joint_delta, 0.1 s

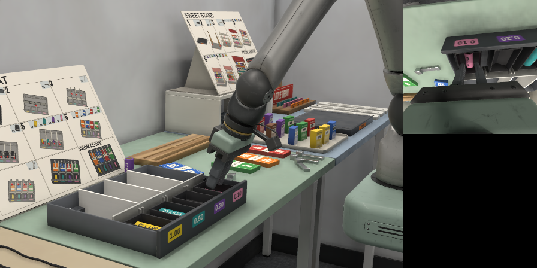R joints -56 20 -9 127 -37 22 80, 386 289 55, 37 0 -93, 0 100 0, 22. Torso joints 449. Base. Camera -153 1290 415, 49 -84 -22, -86 -50 2

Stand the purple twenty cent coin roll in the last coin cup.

R537479527490551520463500
